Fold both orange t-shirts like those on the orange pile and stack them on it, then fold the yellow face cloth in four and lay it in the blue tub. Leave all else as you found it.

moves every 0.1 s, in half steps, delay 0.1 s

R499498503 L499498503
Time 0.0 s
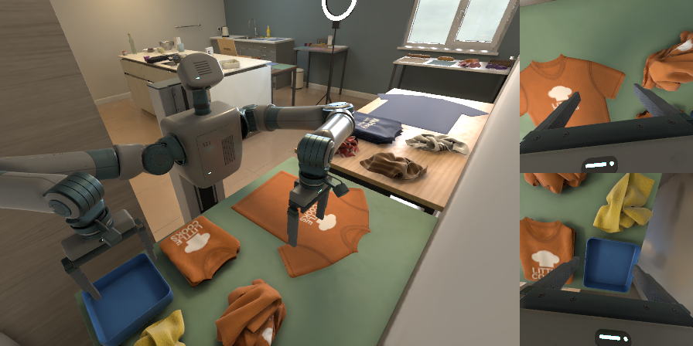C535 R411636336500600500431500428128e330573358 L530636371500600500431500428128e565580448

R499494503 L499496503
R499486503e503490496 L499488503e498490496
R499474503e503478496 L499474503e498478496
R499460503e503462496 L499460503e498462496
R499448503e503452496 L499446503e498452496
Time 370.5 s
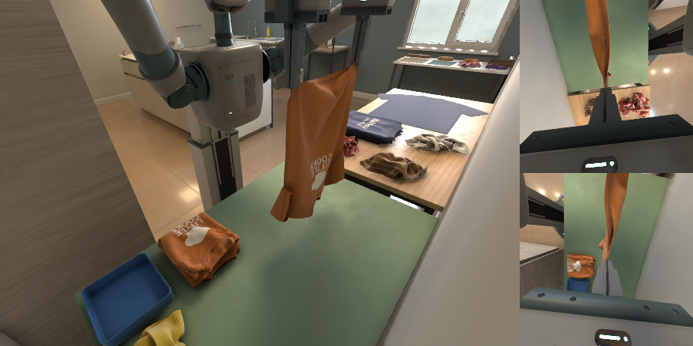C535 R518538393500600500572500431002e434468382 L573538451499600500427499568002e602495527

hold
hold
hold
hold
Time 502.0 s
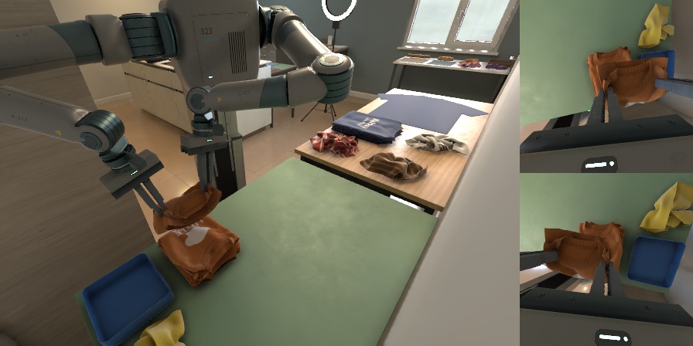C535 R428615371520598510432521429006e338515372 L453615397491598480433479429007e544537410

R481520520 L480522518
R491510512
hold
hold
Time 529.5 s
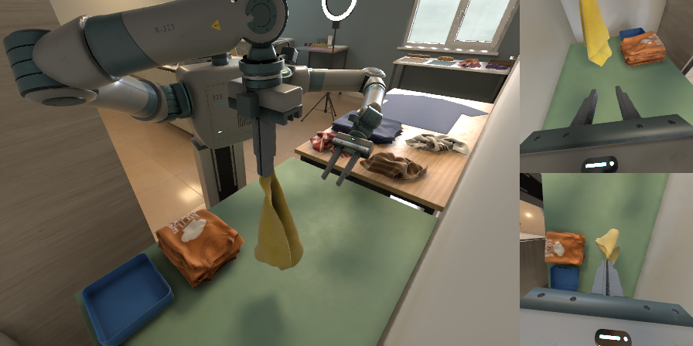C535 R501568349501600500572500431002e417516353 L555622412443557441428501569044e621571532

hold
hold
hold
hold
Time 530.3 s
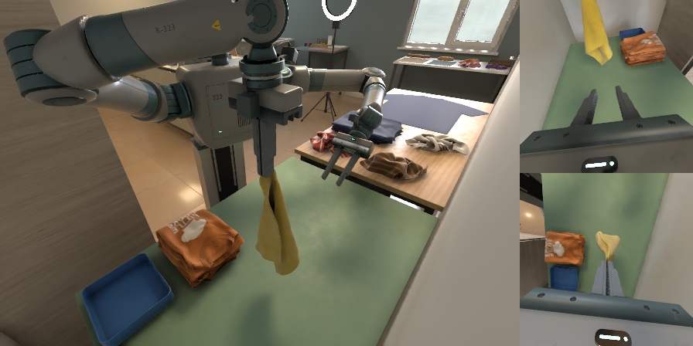C535 R501568349501600500572500431002e417516353 L555622412443557441428501569044e621571532

hold
hold
hold
hold
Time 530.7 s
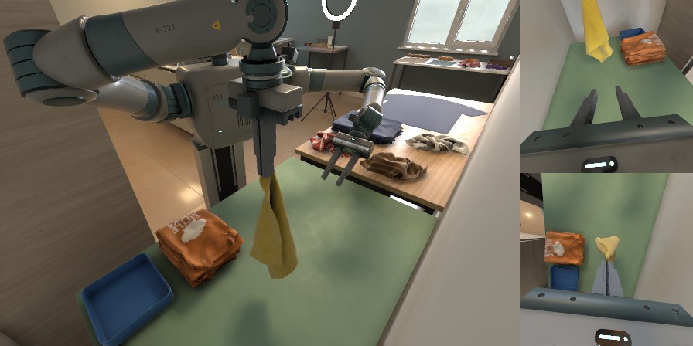C535 R501568349501600500572500431002e417516353 L555622412443557441428501569044e621571532

hold
hold
hold
hold
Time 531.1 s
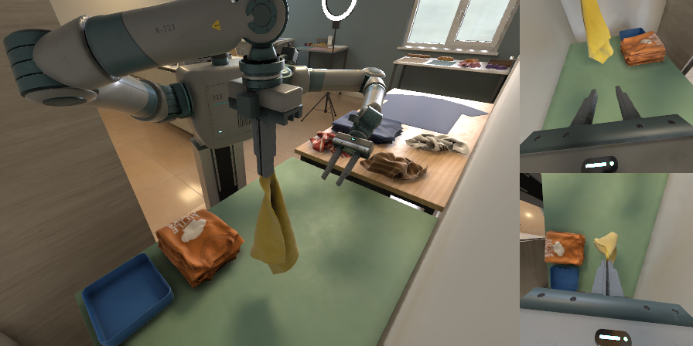C535 R501568349501600500572500431002e417516353 L555622412443557441428501569044e621571532

hold
hold
hold
hold
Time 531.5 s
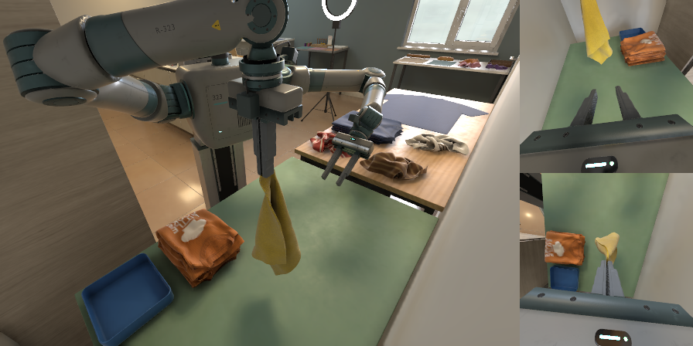C535 R501568349501600500572500431002e417516353 L555622412443557441428501569044e621571532

hold
hold
hold
hold
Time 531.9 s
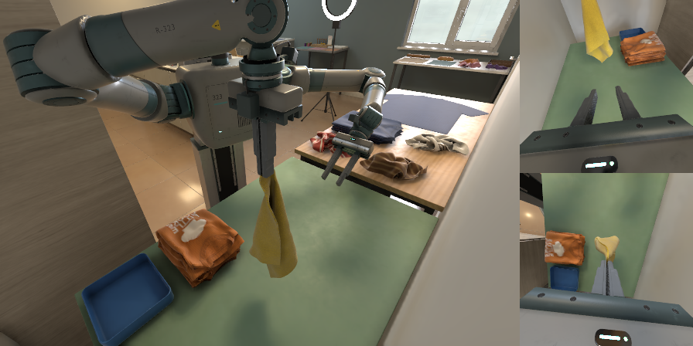C535 R501568349501600500572500431002e417516353 L555622412443557441428501569044e621571532

hold
hold
hold
hold
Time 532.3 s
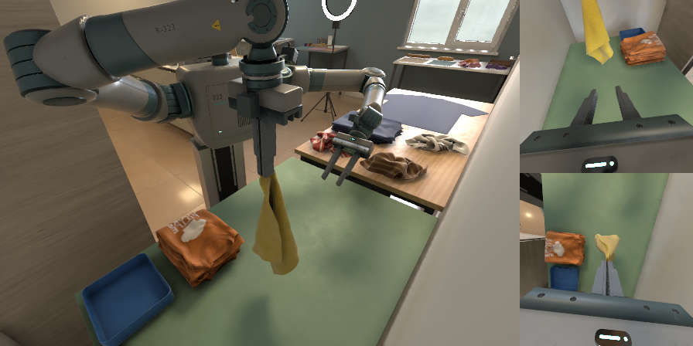C535 R501568349501600500572500431002e417516353 L555622412443557441428501569044e621571532

hold
hold
hold
hold
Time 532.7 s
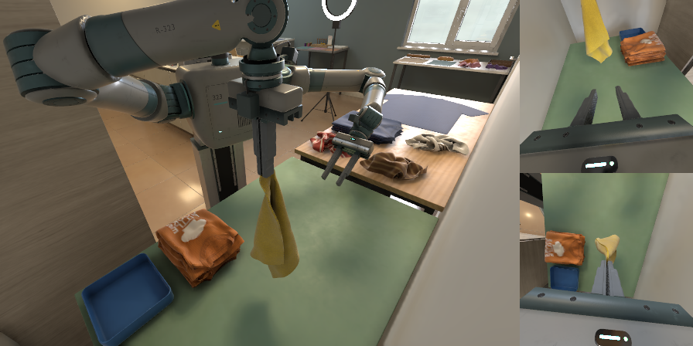C535 R501568349501600500572500431002e417516353 L555622412443557441428501569044e621571532

hold
hold
hold
hold
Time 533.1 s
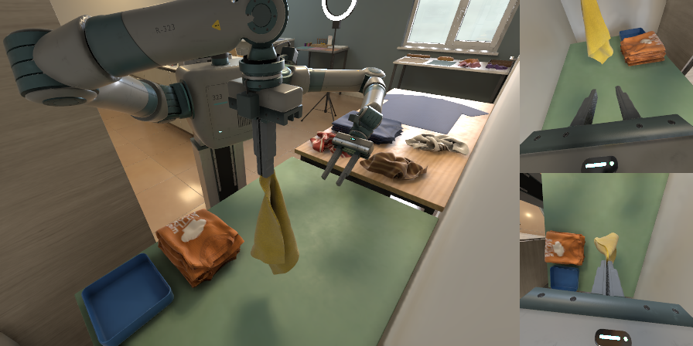C535 R501568349501600500572500431002e417516353 L555622412443557441428501569044e621571532

hold
hold
hold
hold
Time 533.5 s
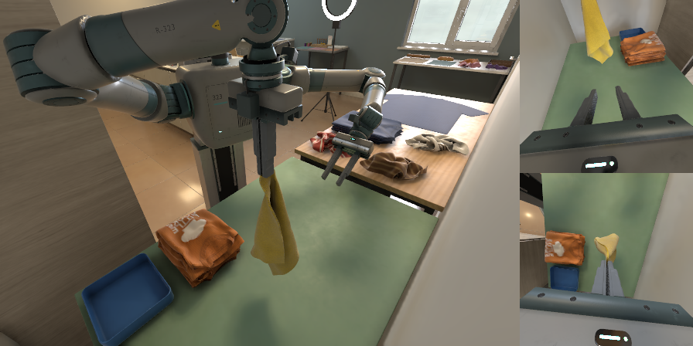C535 R501568349501600500572500431002e417516353 L555622412443557441428501569044e621571532

hold
hold
hold
hold
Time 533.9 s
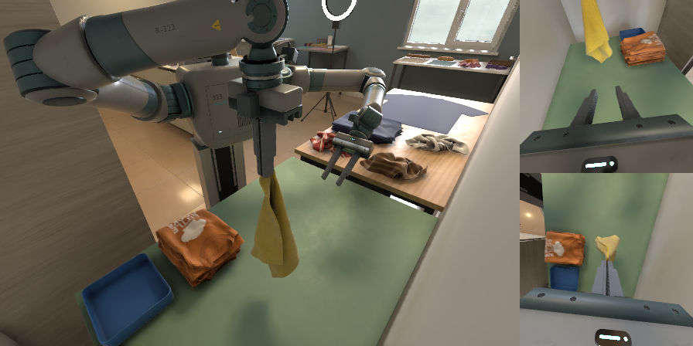C535 R501568349501600500572500431002e417516353 L555622412443557441428501569044e621571532

hold
hold
hold
hold
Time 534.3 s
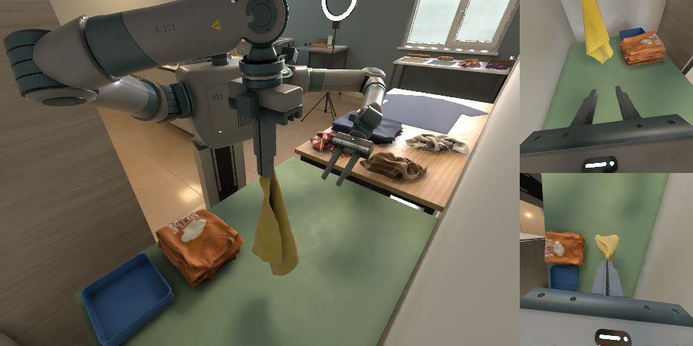C535 R501568349501600500572500431002e417516353 L555622412443557441428501569044e621571532

hold
hold
hold
hold
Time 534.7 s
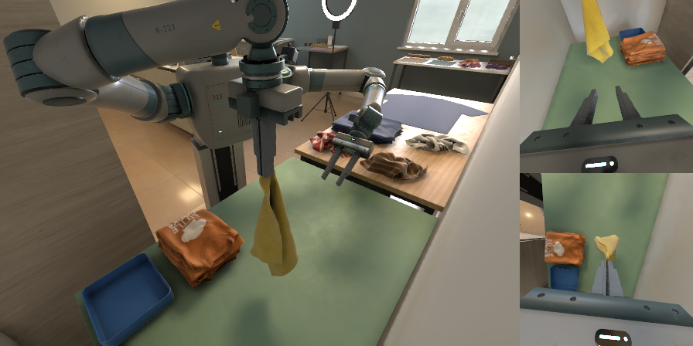C535 R501568349501600500572500431002e417516353 L555622412443557441428501569044e621571532

hold
hold
hold
hold
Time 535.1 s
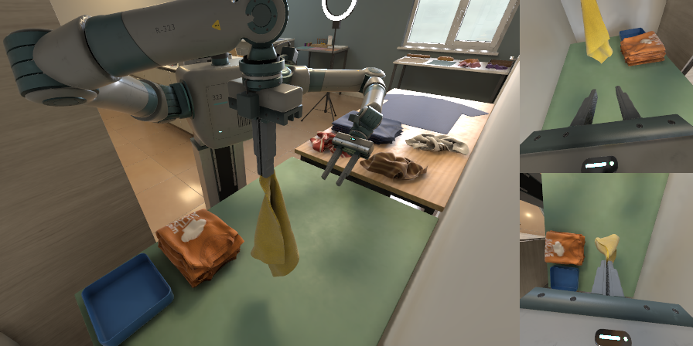C535 R501568349501600500572500431002e417516353 L555622412443557441428501569044e621571532

hold
hold
hold
hold
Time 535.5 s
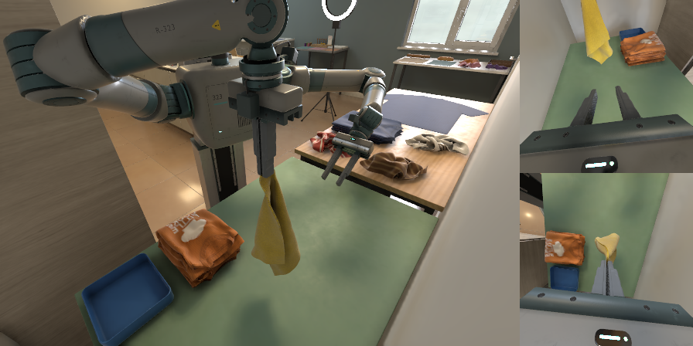C535 R501568349501600500572500431002e417516353 L555622412443557441428501569044e621571532

hold
hold
hold
hold
